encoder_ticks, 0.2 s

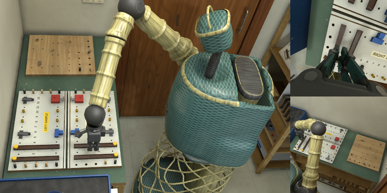R joints 136 -8 54 105 -42 -50 69, 542 244 101, 0 -1 -100, 16 -99 1, 8. Torso joints 579. Base. Camera 479 1203 1472, -9 -69 -72, -99 -1 14
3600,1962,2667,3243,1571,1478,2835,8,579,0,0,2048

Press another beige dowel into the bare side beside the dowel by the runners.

3584,1921,2676,3210,1574,1484,2851,0,580,0,0,2048
